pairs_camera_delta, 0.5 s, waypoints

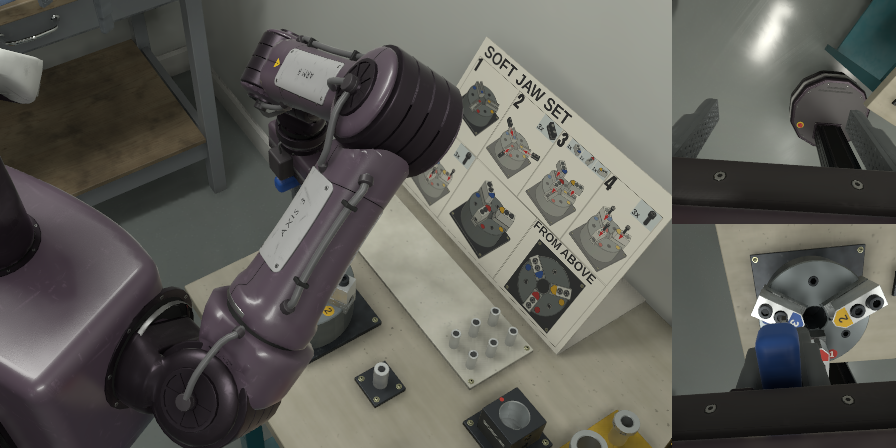R -46 -36 1196, -1 63 78, 53 66 -53, 19. L -387 -317 1229, -1 63 78, 86 40 -32, 110. Base. Camera 1973, 1 -63 -78

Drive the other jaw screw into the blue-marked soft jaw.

R: position x=-10 y=-7 z=+23 rotation rx=+0.1 ry=+0.0 rz=+0.0 grip=-19 | L: position x=+0 y=+0 z=+1 rotation rx=-0.1 ry=+0.0 rz=+0.0 | base forward=+0 left=+0 turn_left=+0.0
